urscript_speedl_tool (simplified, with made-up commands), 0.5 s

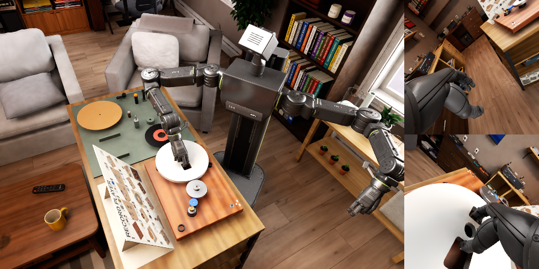R -33 999 775, 0 100 0, 47 0 -88, 44, tips 13 11 104, 20 67 105, 5 67 105, -8 34 52, -17 33 47. L 639 892 493, 0 100 0, 74 0 68, 43, tips 12 -12 104, 20 -67 105, 5 -67 105, -8 -34 56, -18 -33 50. Base. Camera 1067, 4 73 69, 100 -6 0

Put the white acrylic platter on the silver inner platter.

right: speedl(in_tool([-0.003, 0.020, -0.081, 0.00, 0.00, 0.00]), a=5)
right: rq_move(163)
right: set_thumb([0.000, 0.000, 0.000])
right: set_index([0.000, 0.000, 0.000])
right: set_middle([0.000, 0.000, 0.000])
right: set_ring([0.000, 0.001, -0.005])
right: set_little([-0.002, 0.001, -0.005])
left: speedl(in_tool([0.000, 0.000, 0.000, 0.00, 0.00, 0.00]), a=5)
left: rq_move(120)
left: set_thumb([0.000, 0.000, 0.000])
left: set_index([0.000, 0.000, 0.000])
left: set_middle([0.000, 0.000, 0.000])
left: set_ring([0.000, 0.000, 0.000])
left: set_little([0.000, 0.000, 0.000])
set_base([0.000, 0.000, 0.000])
